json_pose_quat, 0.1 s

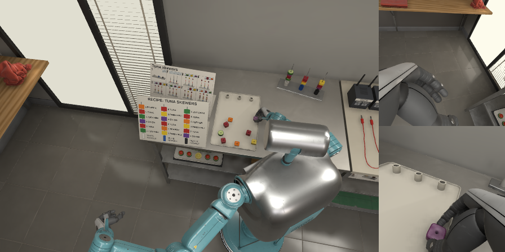R 491 -245 22, 29 35 -89, 77 -64 0, 15, tips 16 25 124, 16 66 125, 6 43 71. L 218 684 340, 37 -64 -67, -52 -74 42, 36, tips 15 -21 125, 21 -72 126, 4 -72 125. Base. Camera -176 470 1433, 49 -19 -85, -45 -89 -6
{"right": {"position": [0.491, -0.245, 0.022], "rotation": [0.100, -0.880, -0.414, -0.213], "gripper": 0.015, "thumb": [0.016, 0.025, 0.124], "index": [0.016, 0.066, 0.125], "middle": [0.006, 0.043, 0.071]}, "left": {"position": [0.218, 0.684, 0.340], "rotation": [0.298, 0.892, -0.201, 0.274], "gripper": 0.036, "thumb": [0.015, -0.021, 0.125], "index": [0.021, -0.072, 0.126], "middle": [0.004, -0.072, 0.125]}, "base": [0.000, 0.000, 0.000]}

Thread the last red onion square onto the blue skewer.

{"right": {"position": [0.491, -0.252, 0.048], "rotation": [0.099, -0.881, -0.412, -0.213], "gripper": 0.000, "thumb": [0.016, 0.029, 0.123], "index": [0.016, 0.063, 0.124], "middle": [0.006, 0.043, 0.069]}, "left": {"thumb": [0.015, -0.022, 0.125], "index": [0.021, -0.073, 0.126], "middle": [0.005, -0.073, 0.125]}}
